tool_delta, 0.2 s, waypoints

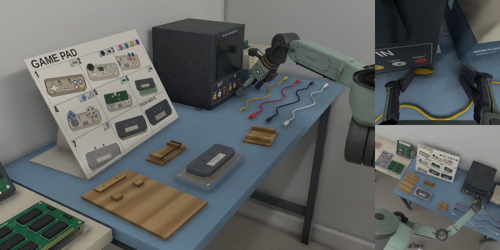R 224 468 1385, -38 78 49, 70 -9 70, 92. Base. Camera 487, 0 41 91, 100 0 0

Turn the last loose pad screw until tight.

R495505498493498508499 B500500500
